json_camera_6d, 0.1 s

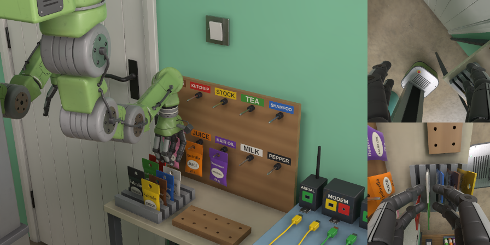R -41 111 1845, 3 91 41, -62 33 -71, 13, tips 18 -14 147, 18 15 146, -18 14 147, -18 -14 147. L -377 -45 1953, 3 91 41, 99 -7 9, 126, tips 18 74 147, 18 -74 147, -18 -74 147, -18 74 147. Base. Camera 1011, -3 -91 -41
{"right": {"position": [-0.041, 0.111, 1.845], "rotation": [0.781, 0.236, -0.578, -0.624, 0.334, -0.707], "gripper": 0.013, "thumb": [0.018, -0.014, 0.147], "index": [0.018, 0.015, 0.146], "middle": [-0.018, 0.014, 0.147], "ring": [-0.018, -0.014, 0.147]}, "left": {"position": [-0.377, -0.045, 1.953], "rotation": [-0.112, -0.401, 0.909, 0.993, -0.072, 0.091], "gripper": 0.126, "thumb": [0.018, 0.074, 0.147], "index": [0.018, -0.074, 0.147], "middle": [-0.018, -0.074, 0.147], "ring": [-0.018, 0.074, 0.147]}, "base": [0.000, 0.000, 0.000]}

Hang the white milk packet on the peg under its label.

{"right": {"position": [-0.041, 0.116, 1.847], "rotation": [0.781, 0.236, -0.578, -0.624, 0.335, -0.706], "gripper": 0.013, "thumb": [0.018, -0.014, 0.147], "index": [0.018, 0.015, 0.146], "middle": [-0.018, 0.014, 0.147], "ring": [-0.018, -0.014, 0.147]}, "left": {"position": [-0.377, -0.045, 1.953], "rotation": [-0.112, -0.400, 0.910, 0.993, -0.072, 0.091], "gripper": 0.126, "thumb": [0.018, 0.074, 0.147], "index": [0.018, -0.074, 0.147], "middle": [-0.018, -0.074, 0.147], "ring": [-0.018, 0.074, 0.147]}, "base": [0.000, 0.000, 0.000]}
